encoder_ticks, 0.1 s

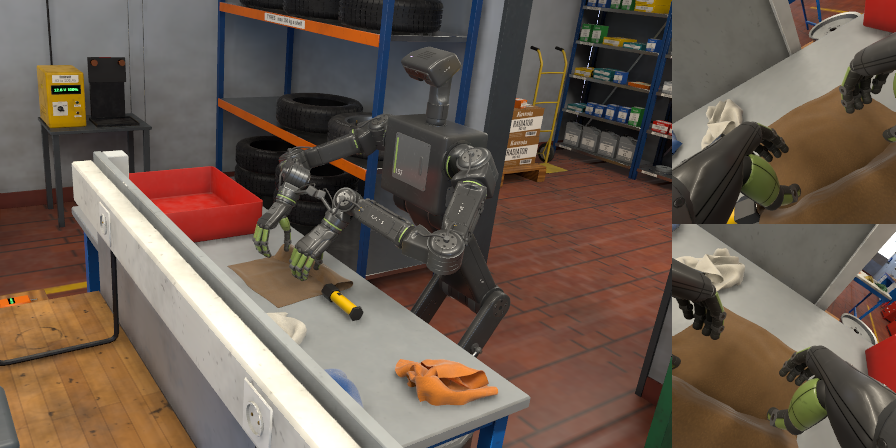R joints 59 34 -68 107 42 -77 64, 502 -67 903, -10 16 -98, 99 10 -8, 48, tips 15 15 124, 21 78 125, 4 78 125, -12 79 122, -28 80 110. L joints 56 34 -65 112 37 -85 75, 486 79 904, -8 -18 -98, -99 -8 9, 48, tips 14 -15 125, 21 -78 126, 4 -78 126, -13 -78 121, -28 -80 109. Torso joints 432. Base. Camera 1341 1493 1670, -52 -78 -36, -85 53 8
2721,2432,1279,3262,2531,1174,2779,48,15,15,124,21,78,125,4,78,125,-12,79,122,-28,80,110,2685,2433,1304,3318,2471,1077,2902,48,14,-15,125,21,-78,126,4,-78,126,-13,-78,121,-28,-80,109,432,0,0,2048

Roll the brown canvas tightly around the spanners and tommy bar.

2706,2427,1273,3245,2513,1192,2778,48,15,15,124,21,78,125,4,78,125,-12,79,122,-28,81,110,2670,2432,1298,3303,2454,1100,2900,48,15,-15,125,21,-77,126,4,-78,126,-13,-78,121,-28,-80,109,432,0,0,2048
